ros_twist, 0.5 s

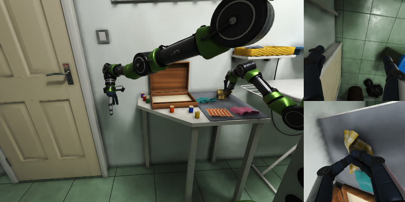R 634 -109 859, 41 0 -91, -91 1 -41, 0, tips 0 -8 144, 12 0 146, -12 1 146. L 529 682 818, 0 0 -100, -100 0 0, 126, tips 0 75 145, 12 -74 147, -12 -74 147. Base. Camera -313 480 1200, 92 -5 -39, -7 -100 -4

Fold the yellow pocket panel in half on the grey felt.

right_twist: {linear: {x: -0.061, y: -0.001, z: -0.045}, angular: {x: 0.00, y: -0.41, z: 0.00}}
right_gripper: {position: 0.000}
right_thumb: {thumb_x: 0.000, thumb_y: 0.000, thumb_z: 0.000}
right_index: {index_x: 0.000, index_y: 0.000, index_z: 0.000}
right_middle: {middle_x: 0.000, middle_y: 0.000, middle_z: 0.000}
left_twist: {linear: {x: -0.001, y: 0.000, z: 0.000}, angular: {x: 0.00, y: 0.00, z: 0.00}}
left_gripper: {position: 0.126}
left_thumb: {thumb_x: 0.000, thumb_y: 0.000, thumb_z: 0.000}
left_index: {index_x: 0.000, index_y: 0.000, index_z: 0.000}
left_middle: {middle_x: 0.000, middle_y: 0.000, middle_z: 0.000}
cmd_vel: {linear: {x: 0.000, y: 0.000}, angular: {z: 0.000}}
